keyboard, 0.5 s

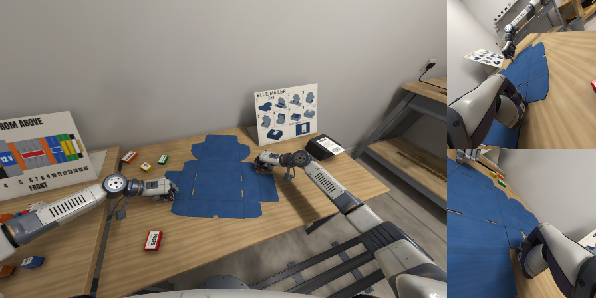R 177 605 471, -28 94 18, -79 -33 52, 0, tips 21 44 80, 17 49 125, 6 43 74, -10 40 66, -22 39 60. L -216 604 307, 31 94 10, -90 33 -27, 0, tips 21 -44 80, 19 -39 121, 6 -43 75, -10 -40 66, -22 -39 59. Base. Head 0 45. Camera 616, 0 71 71, 100 0 0

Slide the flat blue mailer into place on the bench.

R> d4 r30 w6 e1 index 0 -1 0 L> a2 r30 s4 index 0 -2 0
